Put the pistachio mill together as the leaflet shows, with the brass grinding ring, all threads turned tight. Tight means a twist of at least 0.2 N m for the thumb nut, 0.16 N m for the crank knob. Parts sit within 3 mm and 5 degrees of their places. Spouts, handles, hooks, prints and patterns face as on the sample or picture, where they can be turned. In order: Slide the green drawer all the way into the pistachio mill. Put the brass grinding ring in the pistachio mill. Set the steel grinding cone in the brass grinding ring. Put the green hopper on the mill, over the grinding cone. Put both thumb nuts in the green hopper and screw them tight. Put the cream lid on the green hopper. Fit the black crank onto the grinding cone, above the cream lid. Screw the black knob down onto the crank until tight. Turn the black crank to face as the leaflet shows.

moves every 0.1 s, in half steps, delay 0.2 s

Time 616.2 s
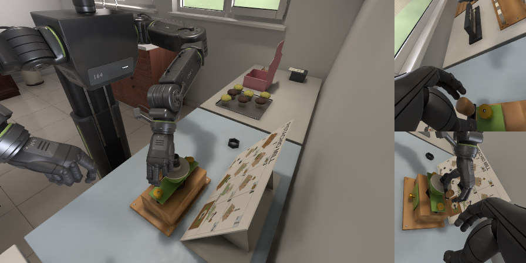C538 R441579311499600501597500525038t512514604i520565605m506564605r491534555l482533550e347538320 L478599331500600500506500600040t512487604i520435605m505434605r491466554l482467549e498539426

L510446533500498500500r500501501
L515438555500496500500
L524438580500494500500
L531442603500492500500
L538450618500492500500e554460603
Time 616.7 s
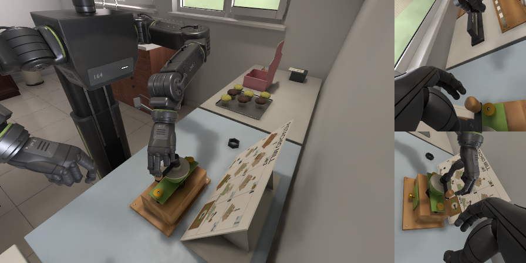C538 R441579310499600501597500525038t512514604i520565605m506564605r491534555l482533550e347538320 L479592335500600500505500600040t512487604i520435605m505434605r491466555l482467550e502537430

L540458627500490500500e552464616
L541468633502490501500e545474621
L541478636502490501500e537480625
L542486639502488501500
L542492639502488501500
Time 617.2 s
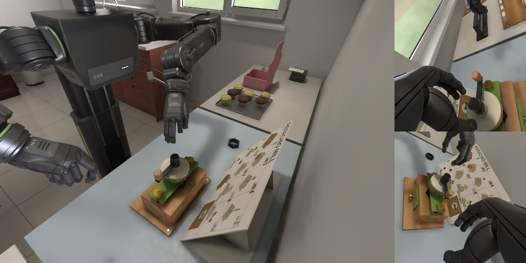C538 R441579311499600501597500525038t512514604i520565605m506564605r491534555l482533550e347538320 L486582356501600499499501600040t512487604i520435605m505434605r491466556l482467550e512530451

L541496636502488501500
L541498636502488501500
L538496631502490501500e493502633
L537494622503490500500
L530492602503492500500
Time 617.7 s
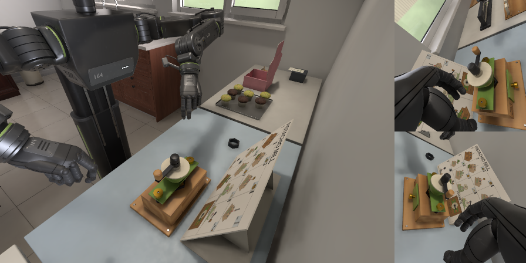C538 R441579311499600501597500525038t512514604i520565605m506564605r491534555l482533550e347538320 L495581383500600499491501600040t512487604i520435605m505434605r491466556l482467550e517529478

L523492578502494501500
L515494552502496501500
hold
hold
hold
